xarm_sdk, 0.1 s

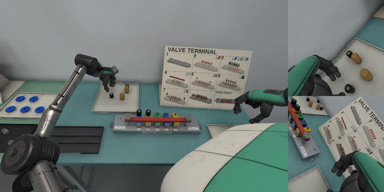R 436 -226 160, 0 0 -100, 86 50 0, 37, tips 15 21 124, 23 73 125, 6 72 125, -10 40 66, -21 39 60. L 677 315 74, -1 0 -100, -96 27 0, 32, tips 15 -23 125, 24 -70 126, 7 -70 125, -10 -40 66, -22 -39 60. Base. Camera 121 160 535, 73 -3 -68, -1 -100 4
right.set_servo_cartesian([435.6, -225.6, 159.6, -180.0, 0.0, 120.2])
right.set_gripper_position(324)
right.move_thumb(14.8, 20.9, 124.2)
right.move_index(23.4, 72.7, 125.2)
right.move_middle(6.3, 72.3, 125.0)
right.move_ring(-9.6, 40.2, 65.8)
right.move_little(-21.4, 39.4, 59.7)
left.set_servo_cartesian([677.3, 314.6, 74.5, 179.7, -0.3, -105.7])
left.set_gripper_position(285)
left.move_thumb(15.1, -23.2, 124.5)
left.move_index(23.7, -70.3, 125.5)
left.move_middle(6.6, -70.5, 125.2)
left.move_ring(-10.0, -40.2, 66.1)
left.move_little(-21.6, -38.8, 59.7)
base.move(0.0, 0.0, 0.0)

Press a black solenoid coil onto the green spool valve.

right.set_servo_cartesian([435.8, -225.4, 159.3, -180.0, 0.0, 120.2])
right.set_gripper_position(323)
right.move_thumb(14.9, 20.9, 124.1)
right.move_middle(6.2, 72.7, 124.9)
right.move_ring(-9.6, 40.1, 65.5)
right.move_little(-21.3, 39.5, 59.7)
left.set_servo_cartesian([676.1, 311.3, 45.0, 179.8, -0.3, -105.5])
left.set_gripper_position(284)
left.move_thumb(15.3, -23.3, 124.5)
left.move_index(23.6, -69.9, 125.5)
left.move_little(-21.3, -38.7, 59.7)
base.move(0.1, 0.0, 0.0)
